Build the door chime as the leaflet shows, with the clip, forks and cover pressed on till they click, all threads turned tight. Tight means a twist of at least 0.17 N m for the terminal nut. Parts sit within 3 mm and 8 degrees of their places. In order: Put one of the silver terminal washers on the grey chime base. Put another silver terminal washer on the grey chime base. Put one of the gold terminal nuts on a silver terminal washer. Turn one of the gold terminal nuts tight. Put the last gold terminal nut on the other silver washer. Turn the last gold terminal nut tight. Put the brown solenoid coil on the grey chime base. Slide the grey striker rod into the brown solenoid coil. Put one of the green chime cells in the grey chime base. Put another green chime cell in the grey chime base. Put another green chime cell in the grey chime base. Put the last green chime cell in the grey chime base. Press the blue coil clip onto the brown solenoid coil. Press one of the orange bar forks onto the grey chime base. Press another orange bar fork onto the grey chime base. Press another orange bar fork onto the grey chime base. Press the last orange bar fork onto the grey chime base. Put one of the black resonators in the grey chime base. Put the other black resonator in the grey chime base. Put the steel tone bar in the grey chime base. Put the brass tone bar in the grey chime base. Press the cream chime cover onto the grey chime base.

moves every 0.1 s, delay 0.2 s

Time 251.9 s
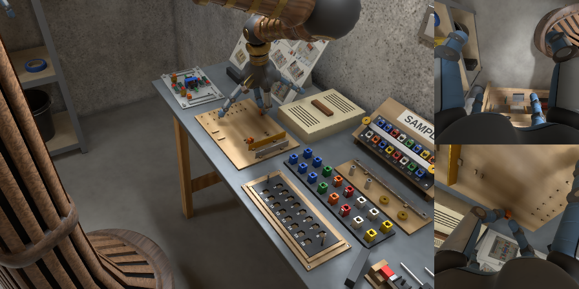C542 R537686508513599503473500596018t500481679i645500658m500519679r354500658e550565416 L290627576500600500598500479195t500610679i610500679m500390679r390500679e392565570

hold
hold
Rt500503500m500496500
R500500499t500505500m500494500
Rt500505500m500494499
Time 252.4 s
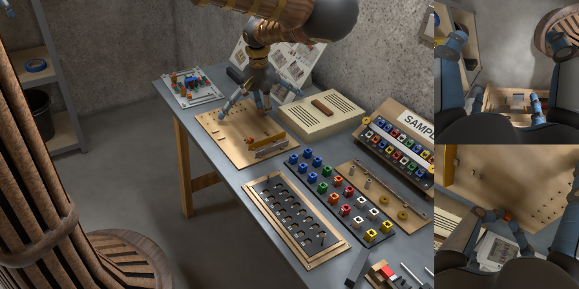C542 R537687508513599503473500596018t500481679i645500658m500519679r354500658e549567417 L290627576500600500598500479195t500610679i610500679m500390679r390500679e392565570

Rm500496499
Rt500502498i498500502m500495497r501500501
Ri496500504r503500503
R499499499i494500505r504500504
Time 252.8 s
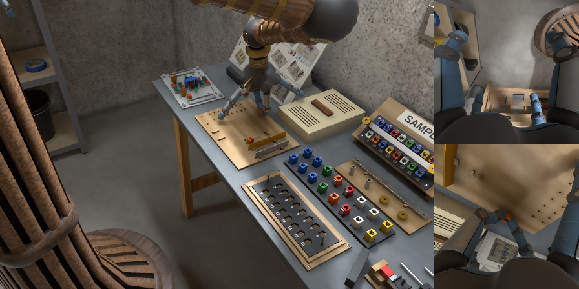C542 R537687508513599503473500596011t500485680i645500658m500516680r354500658e549567417 L290627576500600500598500479195t500610679i610500679m500390679r390500679e392565570

R499497499i493500506r504500504e500498504
R500493499e501495503
R500488499i495500504m501497499r502500501e502493501
R500485499i498500501r501500501e502492501
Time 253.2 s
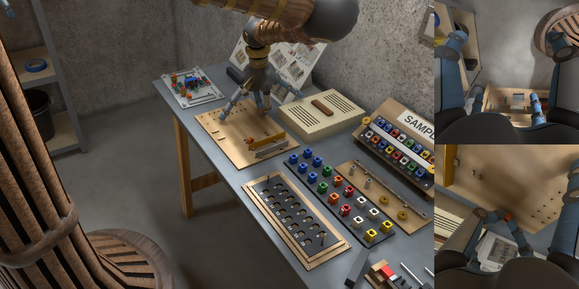C542 R537687508513599503473500596011t500484679i639500664m500514679r359500662e550566417 L290627576500600500598500479195t500610679i610500679m500390679r390500679e392564570

R499490499r503500502
Ri499500501m500496498r504500503
R499499500r502500501
R500499500i498500501r503500502
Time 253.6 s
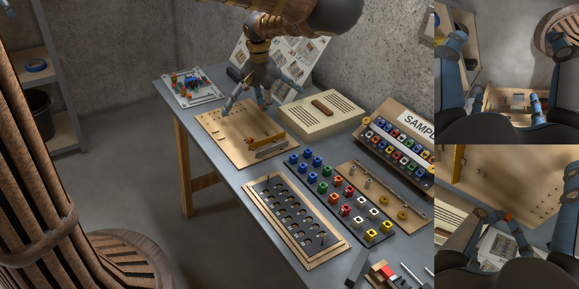C542 R537682508513599503473500596011t500484679i636500666m500515679r362500664e550563416 L290627576500600500598500479195t500610679i610500679m500390679r390500679e392564570

Ri500500499
Ri500500499
R497493501500501500500t500505497i500501500m500492495
R494482504500502500500t500509495i495500503m500487492r505500503
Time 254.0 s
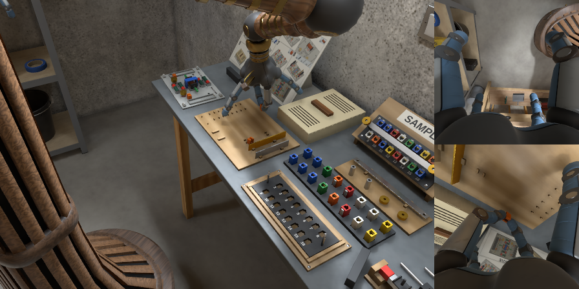C542 R537682508513599503473500596011t500484679i634500667m500515679r365500666e550563416 L290627576500600500598500479195t500610679i610500679m500390679r390500679e392564570

R485478515501507500500t500510495i493500505m501486492r508500505
R472483530501514500500i492500505r508500505e493504535
R461490541500520500500i492500505r508500505e486513551
R457496546500524500500i491500505r509500505e480519556
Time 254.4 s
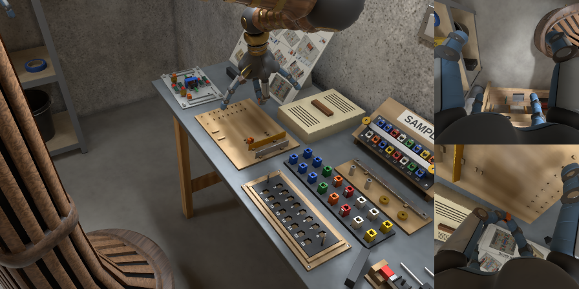C542 R533676513513599503482499598009t500485678i629500670m500514678r371500670e550562422 L290627576500600500598500479195t500610679i610500679m500390679r390500679e392564570

R456499546500527500500i491500504e475521557
R456499545501528499500e471520556
R457499545501529499500i496500502r504500501e468519553
R457499545501530499500e463517555
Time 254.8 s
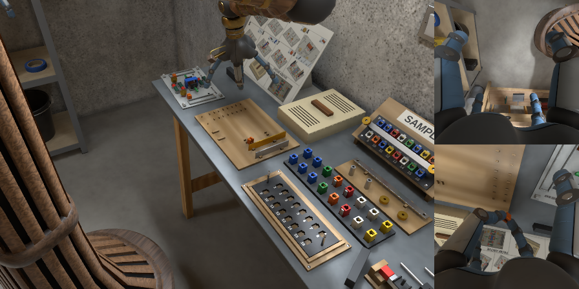C542 R514674534513599497520500598009t500486678i618500675m500514678r380500675e540570447 L290628576500600500598500479195t500610679i610500679m500390679r390500679e392564570

R457499545501530499500e460515552
R458499545501530499500e457512550
R458501544502529499500e454509548
R458501545502527499500e450505547
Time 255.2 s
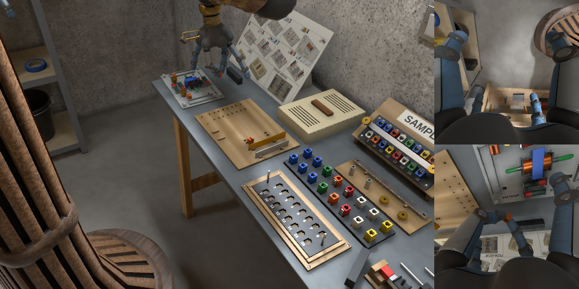C542 R498674552513599492557499582009t500486678i616500677m500514678r384500676e528576464 L289628576500600500598500479195t500610679i610500679m500390679r390500679e392565570

R460507542501524500500e446506543
R466518536502521500500e446509537
R477525524502516499500
R490525510502509499500
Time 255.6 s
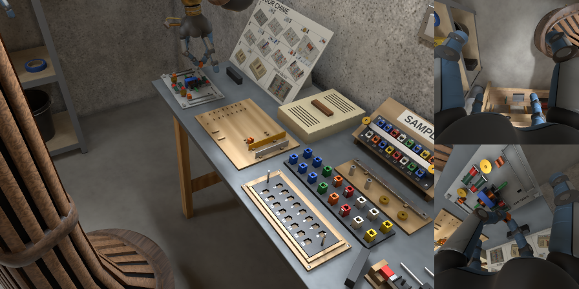C542 R480676572509599487586499552009t500486678i616500677m500514678r384500676e506579485 L289628576500600500598500479195t500610679i610500679m500390679r390500679e392565570

R500518501
R503508499502501500500
R502501498
hold
